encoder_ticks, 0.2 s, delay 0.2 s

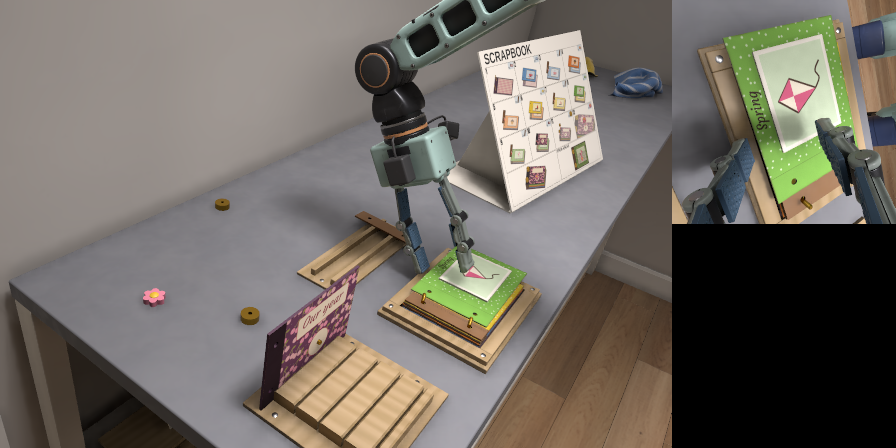R joints 16 50 14 84 -13 78 -88, 461 -71 56, -49 -1 -87, -87 -1 49, 61. Torso joints 326. Camera 223 599 519, 45 -72 -53, -80 -59 11
2233,2614,2210,3003,1895,2932,1046,61,326

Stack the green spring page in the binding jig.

2288,2453,2230,3239,1900,2686,1040,79,326
